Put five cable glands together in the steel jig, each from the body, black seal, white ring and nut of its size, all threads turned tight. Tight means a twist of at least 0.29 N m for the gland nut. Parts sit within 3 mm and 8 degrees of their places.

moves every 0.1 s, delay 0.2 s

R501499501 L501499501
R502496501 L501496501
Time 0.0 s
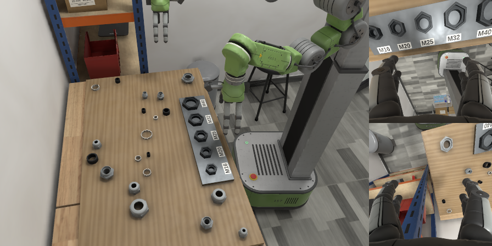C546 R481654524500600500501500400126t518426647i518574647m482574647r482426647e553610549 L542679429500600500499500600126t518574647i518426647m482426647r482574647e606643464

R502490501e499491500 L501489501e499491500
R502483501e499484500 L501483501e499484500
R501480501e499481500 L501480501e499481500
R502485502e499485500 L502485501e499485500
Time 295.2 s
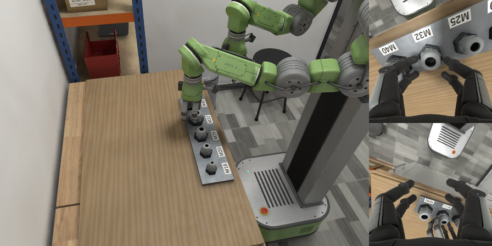C546 R549675483500600500556500417065t518460647i518540647m482540647r482460647e611640520 L511692444501600500491500400050t518533647i518467647m482467647r482533647e586640431

L506499493500442500500
L507500493500442500500
L508500495500442500500
L509500497500443500500e508496498
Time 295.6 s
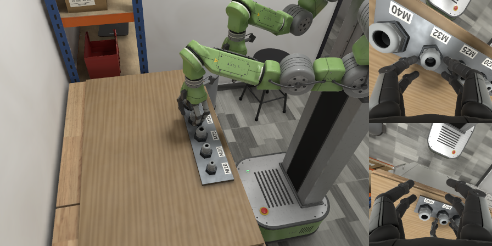C546 R549675483500600500556500417065t518460647i518540647m482540647r482460647e611640520 L512692441501600500560500420050t518533647i518467647m482467647r482533647e588636429

L510499499500442500500e509498499
L510499500500442500500
L509500502500442500500
L509501504500443500500e506497501
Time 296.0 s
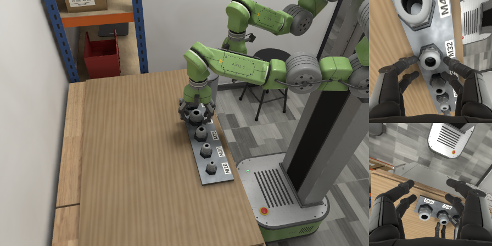C546 R549675483500600500556500417065t518460647i518540647m482540647r482460647e611640520 L516692439500600500600500500050t518533647i518467647m482467647r482533647e592634428

L508501505500444500500e505503501
L506502506500450500500e503505502
L504501505500458500500t500497500i500503500m500503500r500497500e501501502
L503500504500470500500t500491500i500509500m500508500r500492500e500499501
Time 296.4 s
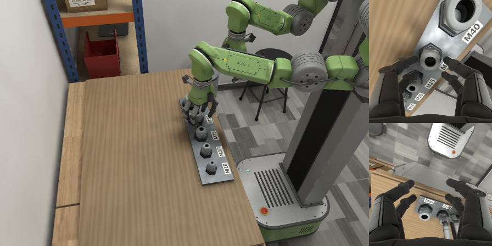C546 R549675483500600500556500417065t518460647i518540647m482540647r482460647e611640520 L519693441500600500568500573050t518533647i518467647m482467647r482533647e596633428

L502500503500481500500t500487500i500512500m500512500r500488500e500500501
L502501502500491500500t500492500i500508500m500508500r500492500
L501501500500497500500t500496498i500507498m500506498r500494498
Lt500490495i500517494m500511495r500489495
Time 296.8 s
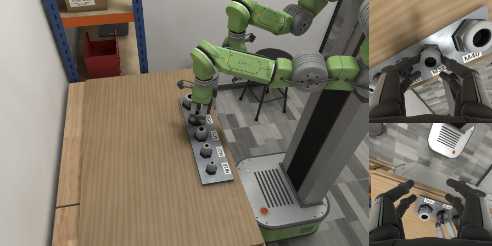C546 R549675483500600500556500417065t518460647i518540647m482540647r482460647e611640520 L520693443500600500528500596038t518526647i518472647m482474647r482526647e596633429

L501502499t500484493i500525490m500519492r500481492
L501502499500505500500i500523492m500515494r500485494
L501502498500512500500t500482495i500524492m500511497r500489497
L500502497500524500500m500504499r500496499
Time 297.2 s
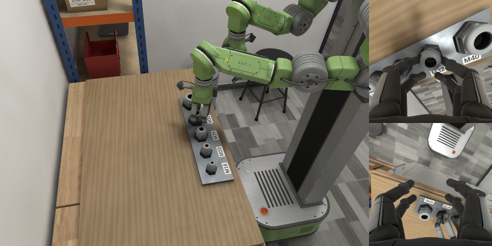C546 R549675483500600500556500417065t518460647i518540647m482540647r482460647e611640520 L520693443500600500525500597036t518526646i518474646m482483644r482517644e596633429

L498502495500536500500
L496502494500548500500
L495502494500557499500
L493502495499561500500
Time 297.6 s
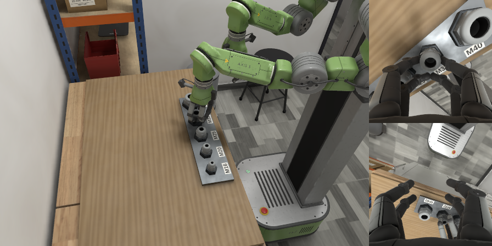C546 R549675483500600500556500417065t518460647i518540647m482540647r482460647e611640520 L520694441499600500554500584035t518525646i518474646m482493641r482506641e596635428

L492502497499562500500
L492502500500562500500
L492502501500562500500
L493502503500562500500
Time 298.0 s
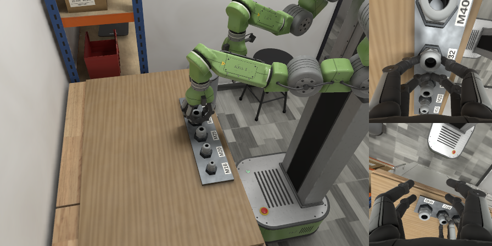C546 R549675483500600500556500417065t518460647i518540647m482540647r482460647e611640520 L517694439500600500598500517035t518525646i518474646m482493641r482506641e593637428

L493502505499562500500
L495502507499562500500
L497502509500561500500
L498502508500554500500
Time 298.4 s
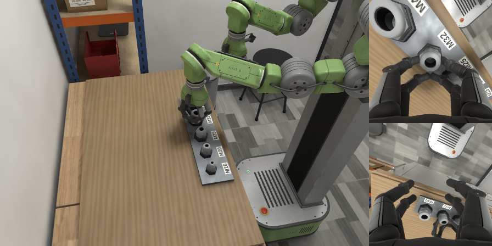C546 R549675483500600500556500417065t518460647i518540647m482540647r482460647e611640520 L513694440500600500577500436035t518525646i518474646m482493641r482506641e588639429

L500502507500545501500
L501502505500533501500
L502502503500521500500
L502502502500511500500
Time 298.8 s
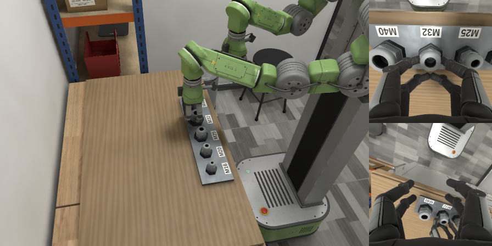C546 R549675483500600500556500417065t518460647i518540647m482540647r482460647e611640520 L511694443500600500512500401035t518525646i518474646m482493641r482506641e586641430

hold
hold
L502503500500502500500t500479492i500530488m500508496r500492496
L502504501500504500500t500468486i500543478m500521488r500479488
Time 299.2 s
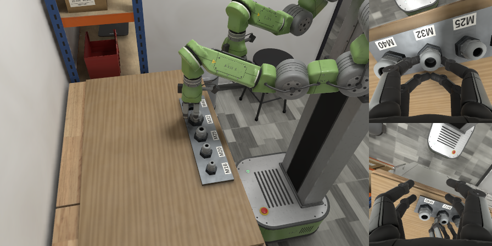C546 R549675483500600500556500417065t518460647i518540647m482540647r482460647e611640520 L511694444500600500492500400035t518525646i518474646m482493641r482506641e586642431

L502504501500508500500t500465483i500547474m500525484r500475484
L502505502501511500500t500463482i500549472m500526483r500474483
L503505503501515500500
L503505503500518500500
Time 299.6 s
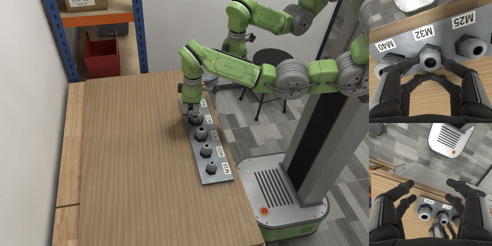C546 R549675483500600500556500417065t518460647i518540647m482540647r482460647e611640520 L511694444500600499487499401034t518524646i518474646m482495640r482505640e586642431

L503506503500519500500
L504506503500520500500
L504505503500520500500
L504506503500520499500
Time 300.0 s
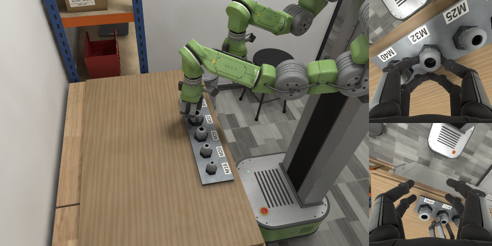C546 R549675483500600500556500417065t518460647i518540647m482540647r482460647e611640520 L511694445500600500465500406034t518524646i518474646m482495640r482505640e586643431

L504506503501520499500
L505506503501520500500
L505506502501520500500
L505506502500520500500
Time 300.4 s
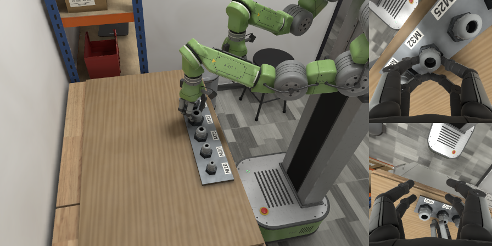C546 R549675483500600500556500417065t518460647i518540647m482540647r482460647e611640520 L512694446500600499441500419034t519524646i518474646m482495640r482505640e586644432

L505506502500521500500
L506506502500521500500
L506506501501521499500
L506506501501520499500
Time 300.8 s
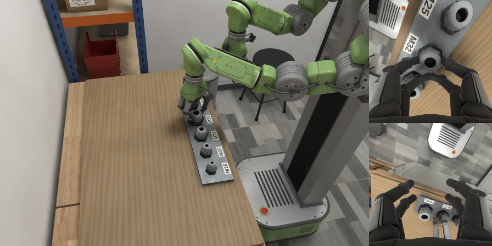C546 R549675483500600500556500417065t518460647i518540647m482540647r482460647e611640520 L513694447500600499422499438034t519524646i518474646m482495640r482505640e587645432

L505506500501516500500
L505506500500512500500
L505506500500510499500
L504506500501509499500
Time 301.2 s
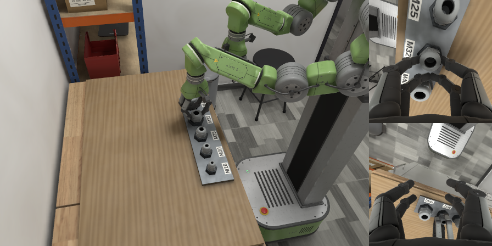C546 R549675483500600500556500417065t518460647i518540647m482540647r482460647e611640520 L513694448499600500409499458034t520524646i518474646m482495640r482505640e588646432

L504506499501509499500
L504506499501509499500
L504506499500510499500
L504506499500510500500i501549473
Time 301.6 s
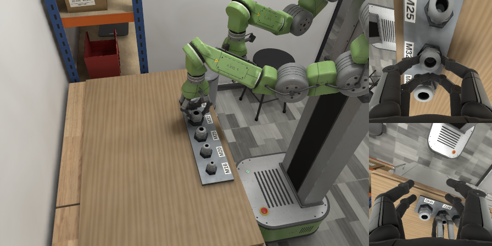C546 R549675483500600500556500417065t518460647i518540647m482540647r482460647e611640520 L514694448499600500406499467034t520524646i518474646m482495640r482505640e588647432

L504506499501510500500i501549473
L505506499501510499500i502549472
L504506499501510499500i502549473
L504506499500510499500i502549473
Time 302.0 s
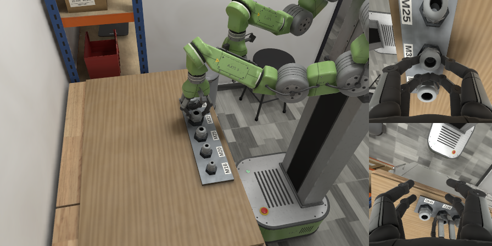C546 R549675483500600500556500417065t518460647i518540647m482540647r482460647e611640520 L514694448499600499403499475034t521524646i518474646m482495640r482505640e588647432

L505506499500510499500t497464482i502549472
L504506499500510499500i502549473
L504506499501510499500i503549473
L504506499501510499500i503549472
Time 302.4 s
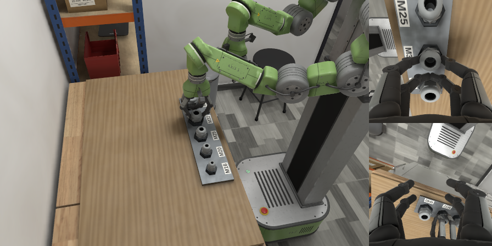C546 R549675483500600500556500417065t518460647i518540647m482540647r482460647e611640520 L515694448499600499401499483034t521524646i518474646m482495640r482505640e588648432

L501500499500500500500i503549473
Li503549473
Li503549473
L501500500i504550472
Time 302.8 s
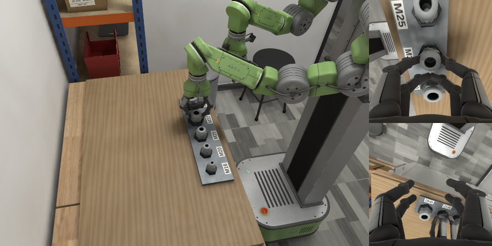C546 R549675483500600500556500417065t518460647i518540647m482540647r482460647e611640520 L515694448499600499401499488034t521524646i518474646m482495640r482505640e589648432

Li504550472
Lt498467484i502546476m500523485r500477485
L501500500t499484495i502523493m500511495r500489495
L501499500t500501500i500500501m500501500r500499500
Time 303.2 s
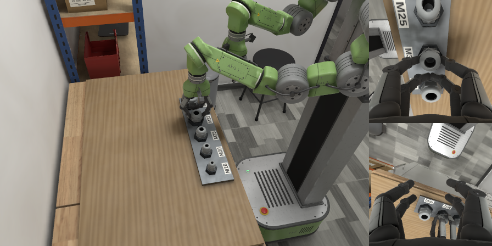C546 R549675483500600500556500417065t518460647i518540647m482540647r482460647e611640520 L515694448500600499401499486034t520524646i518474646m482495640r482505640e588648432

Li500499500m500499500r500501500
L501499500t500501500i500499500m500499500r500501500
Lt500501499i500499499m500499499r500501499
L501498500t500503500i500498500m500497500r500503500
L501496500t499509500i500492500m500482504r500518504
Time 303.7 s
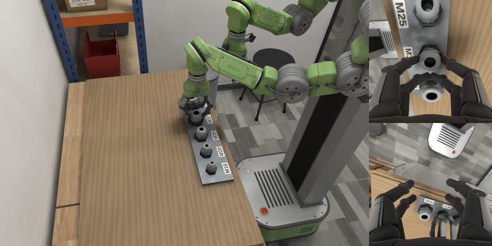C546 R549675483500600500556500417065t518460647i518540647m482540647r482460647e611640520 L515694448500600499401500487040t520526646i518471647m482493641r482507641e588647432

L501494500t499502501i500498500m500485505r500515505
L501487500t499505500i500495500m500482504r500518504
L501477499t499508500i500492500m500483502r500517502
L501468499t499513500i500488500m500481501r500519501
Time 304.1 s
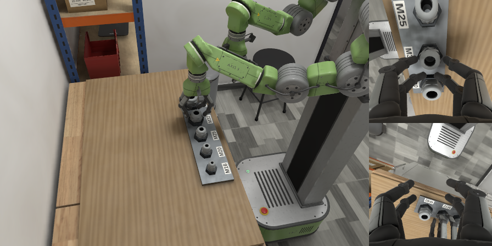C546 R549675483500600500556500417065t518460647i518540647m482540647r482460647e611640520 L515693449499600499401499488051t519533646i518466647m482481644r482519644e588647432

L501464500t499509500i500491500r500515501
L501468500t500503500i500497500m500491501
L501475500
L501486500m500498500
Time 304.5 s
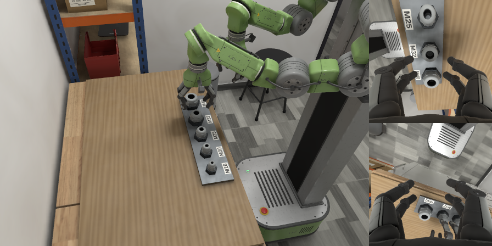C546 R549675483500600500556500417065t518460647i518540647m482540647r482460647e611640520 L515681448499600499401499488070t518543647i518456647m482461646r482539646e587641433

L501494500
hold
hold
hold
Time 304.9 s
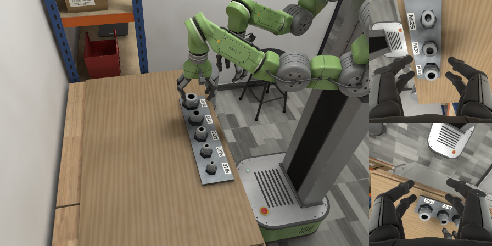C546 R549675483500600500556500417065t518460647i518540647m482540647r482460647e611640520 L515674448499600499401499488070t519543647i518456647m482457647r482542647e586636433

hold
hold
hold
hold
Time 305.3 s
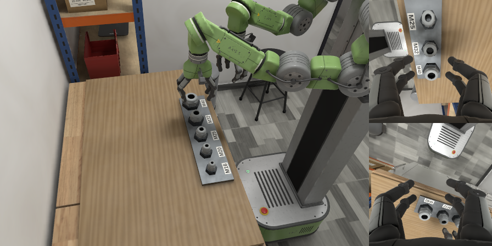C546 R549675483500600500556500417065t518460647i518540647m482540647r482460647e611640520 L515674449500600499401499488070t519543647i518456647m482457646r482542647e586636433

hold
hold
hold
hold
